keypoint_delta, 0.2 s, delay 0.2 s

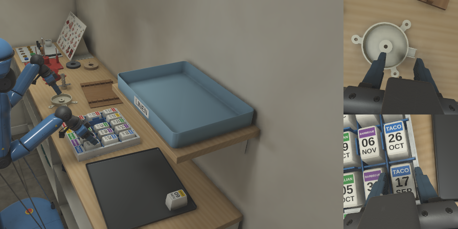R -338 1053 1385, 49 82 29, 51 0 -86, 52. L -635 1030 1823, 34 92 20, 51 0 -86, 55. Base. Camera 1141, 3 54 84, 100 -6 0

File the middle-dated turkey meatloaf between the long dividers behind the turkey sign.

R559479453500499506504499496 L500500500
